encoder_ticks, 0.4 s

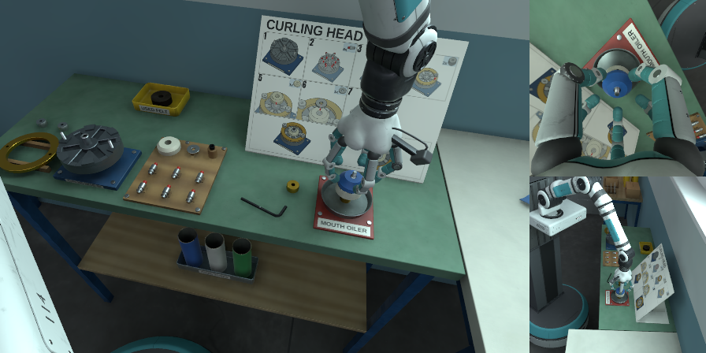R joints 2 51 90 0 38 -124, 642 -17 96, 0 0 -100, -53 85 0, 63, tips 0 -40 147, 37 -12 147, 23 31 147, -23 32 147, -37 -13 147. Torso joints 835. Base. Camera 231 -208 542, 45 49 -75, 76 -65 3
2068,2631,3077,2050,2484,635,63,0,-40,147,37,-12,147,23,31,147,-23,32,147,-37,-13,147,835,0,0,2048

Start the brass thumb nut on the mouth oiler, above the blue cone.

2021,2541,3166,2049,2484,522,65,0,-41,147,39,-12,147,24,33,146,-24,33,147,-39,-13,146,835,0,0,2048
